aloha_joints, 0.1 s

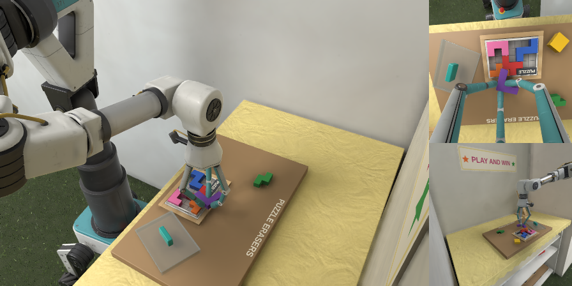R joints 90 45 -105 122 80 -77 29, 490 -139 73, 0 0 -100, 65 76 0, 19, tips 0 -14 199, 15 9 199, -14 8 199. Torso joints 376. Camera 785 -675 800, -33 67 -66, 91 41 -4
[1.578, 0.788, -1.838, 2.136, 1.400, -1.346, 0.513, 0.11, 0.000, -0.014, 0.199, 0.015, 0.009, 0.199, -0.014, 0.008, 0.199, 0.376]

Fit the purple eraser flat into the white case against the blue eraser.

[1.543, 0.790, -1.821, 2.237, 1.358, -1.366, 1.113, 0.02, 0.000, -0.010, 0.198, 0.008, 0.005, 0.197, -0.008, 0.005, 0.198, 0.376]
